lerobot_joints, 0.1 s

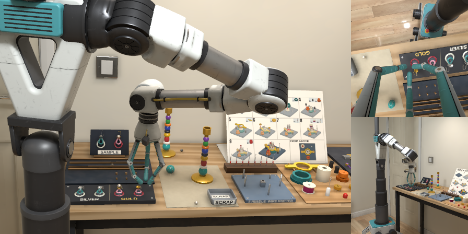R joints 42 62 -89 138 44 -81 14, 308 -206 63, 0 0 -100, 40 92 0, 16, tips 0 -15 199, 13 7 199, -12 7 199. Torso joints 521. Base. Camera -911 -409 720, 94 9 -33, 12 -99 7
{"j1.pos": 42.1, "j2.pos": 62.2, "j3.pos": -88.8, "j4.pos": 138.5, "j5.pos": 43.9, "j6.pos": -80.7, "j7.pos": 13.9, "grip.pos": 9, "thumb_x.pos": 0.0, "thumb_y.pos": -14.7, "thumb_z.pos": 199.4, "index_x.pos": 12.7, "index_y.pos": 7.4, "index_z.pos": 199.2, "middle_x.pos": -12.4, "middle_y.pos": 7.4, "middle_z.pos": 199.4, "t1.pos": 521.5, "forward.pos": 0.0, "left.pos": 0.0, "turn_left.pos": 0.0}

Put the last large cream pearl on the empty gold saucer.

{"j1.pos": 41.5, "j2.pos": 74.5, "j3.pos": -88.8, "j4.pos": 136.9, "j5.pos": 45.8, "j6.pos": -70.6, "j7.pos": 4.1, "grip.pos": 10, "thumb_x.pos": 0.0, "thumb_y.pos": -15.0, "thumb_z.pos": 199.4, "index_x.pos": 13.2, "index_y.pos": 7.6, "index_z.pos": 199.2, "middle_x.pos": -12.8, "middle_y.pos": 7.7, "middle_z.pos": 199.4, "t1.pos": 521.5, "forward.pos": -0.3, "left.pos": 0.0, "turn_left.pos": 0.0}
